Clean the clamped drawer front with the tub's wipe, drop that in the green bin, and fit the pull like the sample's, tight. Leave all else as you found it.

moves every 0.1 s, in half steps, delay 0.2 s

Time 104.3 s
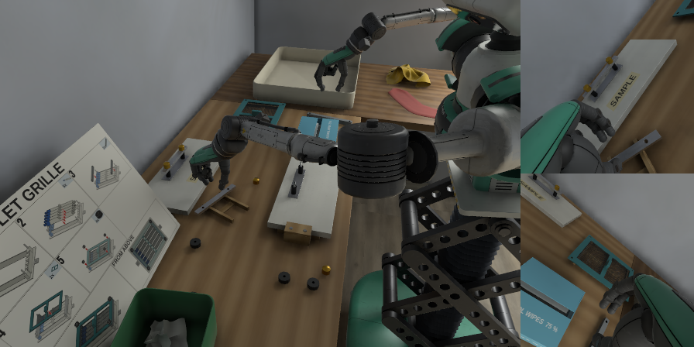C535 R557620545500600500403500525034t514523624i524571626m507572626r490540566l479539560e663566562 L471644444501600500579499439029t515475624i523431625m506431625r490460566l479461560e539572363

L501542497t500499500i501500500m500501500r499500500l500499500e499512505
L502534499t500497499i500502499m500503499r500500499l500500499
L500522500t500503500i500501500m500500501r500500501l500500501
L500510500t500502501
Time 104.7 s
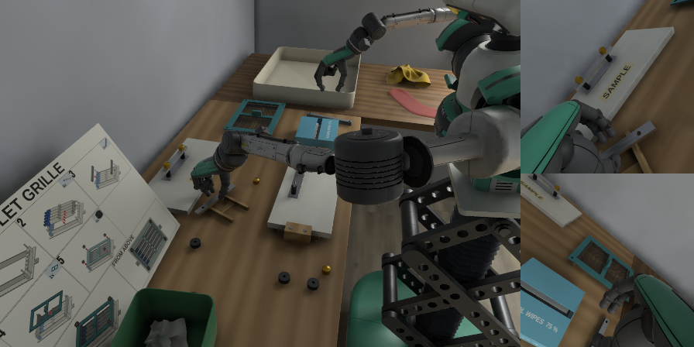C535 R557620545500600500403500525034t514523624i524571626m507572626r490540566l479539560e663566562 L472653443501600500579499439022t515471624i524433625m506434625r490460565l479461559e538575364

L500502500i500500501
hold
Lt500497500i500502500m500503500
Lt500494500i500506500m500506500
Lt500494500m500506500
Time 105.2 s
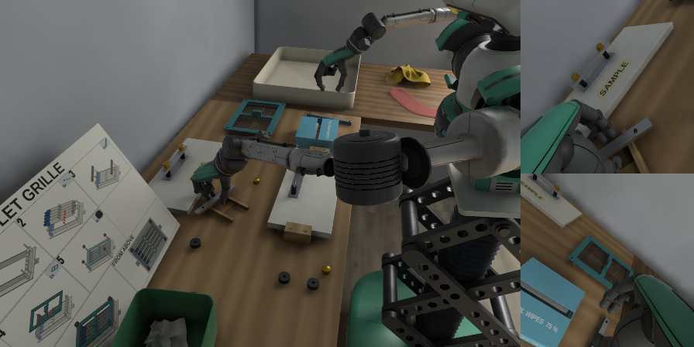C535 R557620545500600500403500525034t514523624i524571626m507572626r490540566l479539560e663566562 L472655443501600500579499439024t515473625i524434626m506434626r490460566l478461560e538576365

Lt500495500i500506500m500506500
Lt500495500i500506500m500506500
Lt500498499i500502499m500502499
Lt500493498i499502499m500502498r500500499l500500499
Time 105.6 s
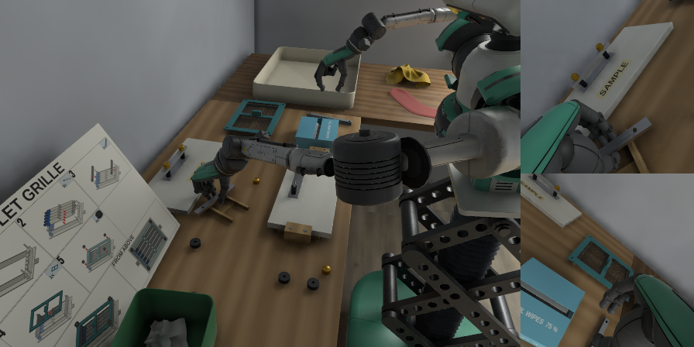C535 R557620545500600500403500525034t514523624i524571626m507572626r490540566l479539560e663566562 L472655443501600500579499439012t515467625i524440626m506441626r490460566l478461560e538576365

Lt501489496i499504498m500504497r500500497l501500497
Lt501487496i499505498m500505497
Li499506498r500500497l501499497
Lm499506498r500500497
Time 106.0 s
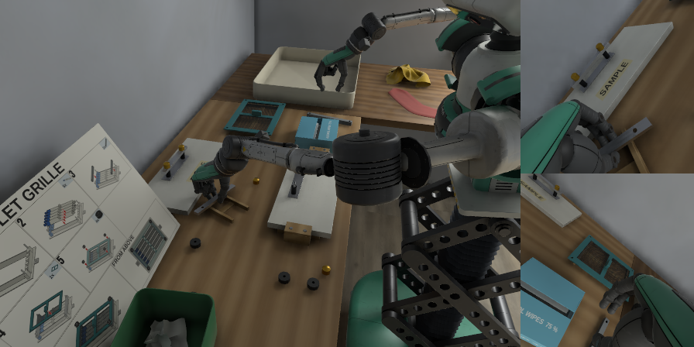C535 R557620545500600500403500525034t514523624i524571626m507572626r490540566l479539560e663566562 L472655443501600500579499439010t515466624i524441626m506441625r490460564l479461558e538576365

Lr500500497l500500498
Lr500500497l500500498
L502496499
L504484500500498500500r500499497l500499498
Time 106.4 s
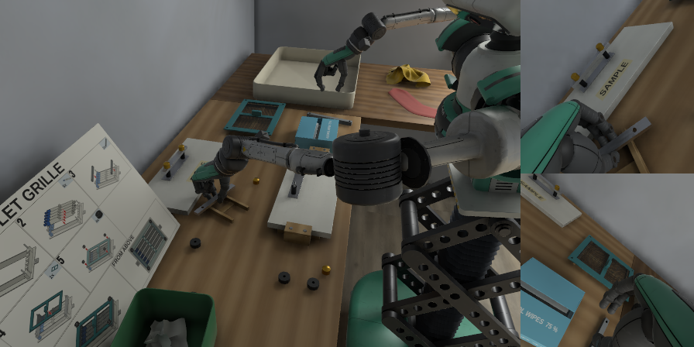C535 R557620545500600500403500525034t514523624i524571626m507572626r490540566l479539560e663566562 L472655443501600500579499439010t515466624i524441625m506441625r490460560l479460555e538576365

L510470501500496500500
L528462504500492500500
L550460505500488500500r499499499l500499498
L571460509499484498500
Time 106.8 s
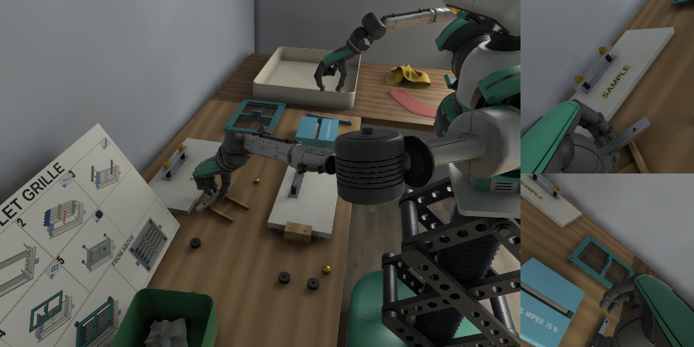C535 R557620545500600500403500525034t514523624i524571626m507572626r490540566l479539560e663566562 L473651443501600500580499440010t515466624i524441625m506441626r490459557l479459552e539575364

L585460509499480498500e512472474
L593464511499480498500r500498499e512474477
L596466512499480498500e508480486
L596470512499480498500e505484492
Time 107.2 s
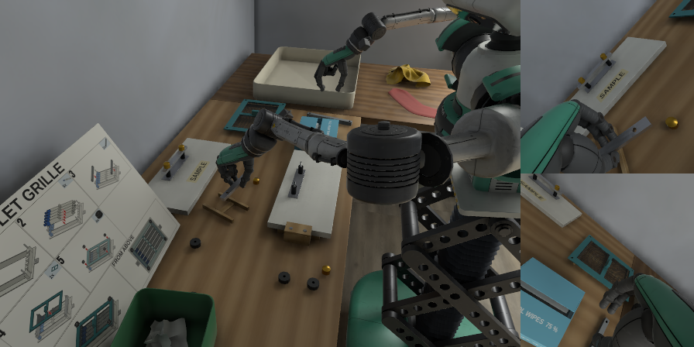C535 R557620545500600500403500525034t514523624i524571626m507572626r490540566l479539560e663566562 L489643445501600500587499451010t515466624i524441625m506441626r490458557l478458551e541570358

L596470512499480498500e501484502
L589474512499482498500e498486508
L578480509498484497500e496488512
L558484507498488497500
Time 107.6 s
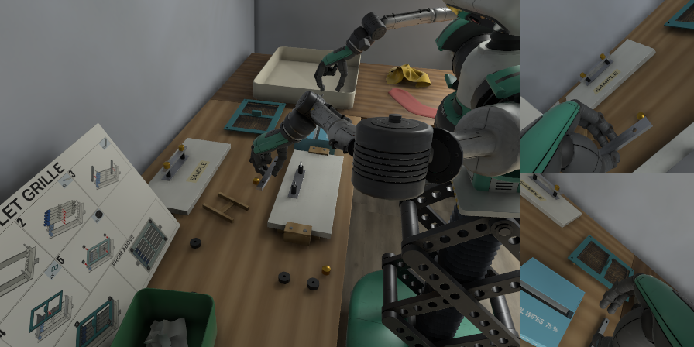C535 R557620545500600500403500525034t514523624i524571626m507572626r490540566l479539560e663566562 L508636448501600501593499464010t515466624i524441625m506441626r490457556l478458551e542566356

L539490507499492498500
L521496504
hold
hold
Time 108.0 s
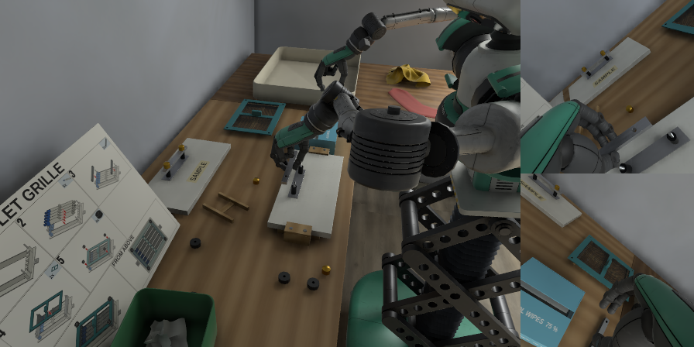C535 R557620545500600500403500525034t514523624i524571626m507572626r490540566l479539560e663566562 L519633450502600500596498472010t515466624i524441625m506441626r490457556l478458551e541564358

hold
L511508514501500502500
L521518527500500504500
L527524533500502507500
L525522529500502507500
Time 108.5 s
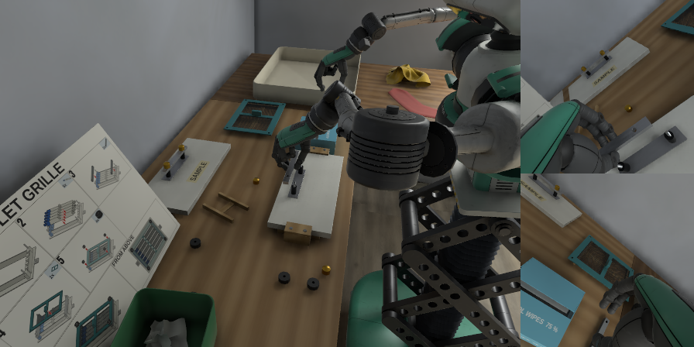C535 R557620545500600500403500525034t514523624i524571626m507572626r490540566l479539560e663566562 L520634451502600500596498472010t515466624i524441625m506441626r490457556l478458551e541565359

L517518520
L507514508502500503500
L501514502e498502504
L500514500
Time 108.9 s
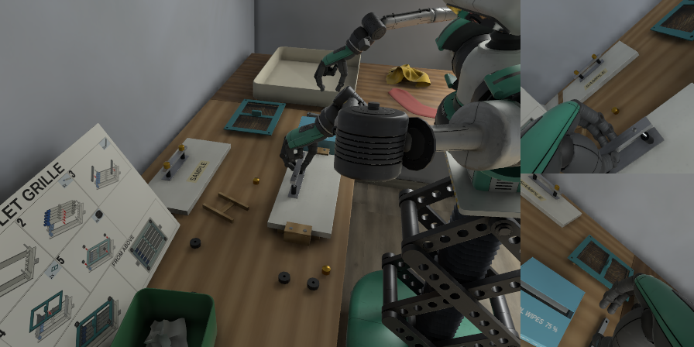C535 R557620546500600500403500525034t514523624i524571626m507572626r490540566l479539560e663566562 L525638457498600500596502471010t515466624i524441625m506441626r490457556l478458551e538567367

L500512500
L500512500
hold
hold
